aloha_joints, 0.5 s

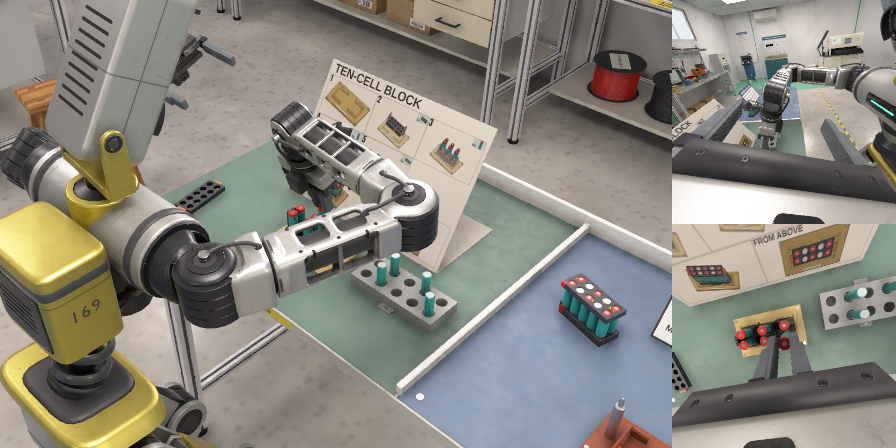R joints 95 27 -88 111 -103 91 85, 437 -59 143, 32 -1 -95, -3 -100 0, 17. L joints 39 39 3 123 -57 75 -41, 338 126 371, 3 -100 -7, -94 0 -33, 110. Torso joints 346. Base. Camera -387 -854 996, 58 53 -62, 68 -74 0
[0.689, 0.685, 0.053, 2.144, -1.003, 1.312, -0.715, 1.00, 1.660, 0.478, -1.533, 1.944, -1.793, 1.590, 1.492, 0.15, 0.346, 0.000, 0.000, 0.000]

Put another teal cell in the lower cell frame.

[0.674, 0.682, 0.057, 2.148, -1.005, 1.313, -0.723, 1.00, 1.578, 0.479, -1.616, 1.953, -1.906, 1.509, 1.524, 0.00, 0.350, 0.000, 0.000, 0.000]
